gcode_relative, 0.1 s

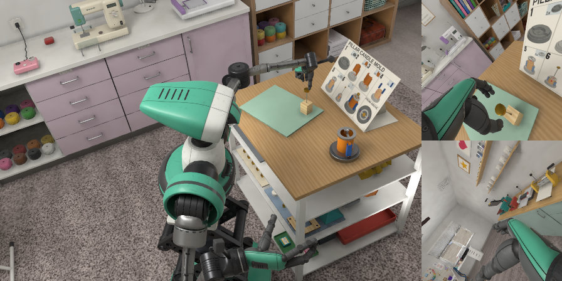R 351 -362 513, 53 85 8, 85 -52 -4, 96, tips 15 -12 123, 21 106 124, 4 106 125, -13 107 122, -28 104 102. L 386 730 191, 3 1 -100, 32 -95 0, 58, tips 15 -10 125, 23 -83 126, 6 -84 125, -10 -40 66, -22 -39 60. Base. Camera 368 -942 1369, -23 71 -67, 97 18 -14

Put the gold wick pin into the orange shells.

T2 G91 G1 X0.0 Y0.0 Z0.0 A0.0 B0.0 C0.0 S58.4
